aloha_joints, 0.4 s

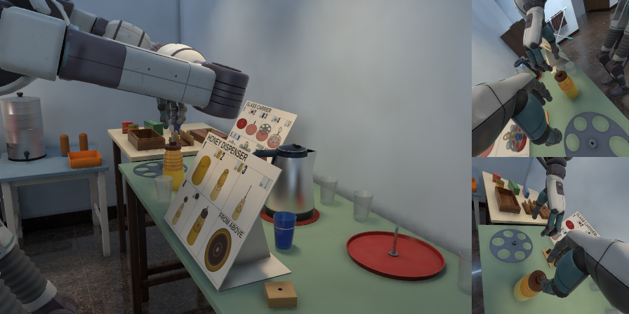R joints 95 -6 -87 104 44 -78 59, 459 405 250, 1 -1 -100, 63 78 0, 44, tips 21 26 153, 30 91 155, 6 90 155. L joints 26 102 -29 97 142 -61 -94, 490 595 230, 1 0 -100, -25 97 0, 74, tips 21 -11 153, 30 -105 155, 5 -106 155. Torso joints 498. Base. Camera 274 -1059 534, 27 92 -27, 96 -28 2
[0.452, 1.781, -0.513, 1.691, 2.471, -1.064, -1.640, 0.62, 0.021, -0.011, 0.153, 0.030, -0.105, 0.155, 0.005, -0.106, 0.155, 1.661, -0.113, -1.525, 1.807, 0.773, -1.370, 1.022, 0.37, 0.021, 0.026, 0.153, 0.030, 0.091, 0.155, 0.006, 0.090, 0.155, 0.498, 0.000, 0.000, 0.000]

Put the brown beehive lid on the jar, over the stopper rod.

[0.451, 1.780, -0.512, 1.690, 2.469, -1.064, -1.639, 0.62, 0.021, -0.011, 0.153, 0.030, -0.105, 0.155, 0.005, -0.106, 0.155, 1.842, -0.046, -1.518, 1.834, 0.950, -1.313, 1.032, 0.38, 0.021, 0.025, 0.153, 0.030, 0.091, 0.155, 0.006, 0.090, 0.155, 0.498, 0.000, 0.000, 0.000]
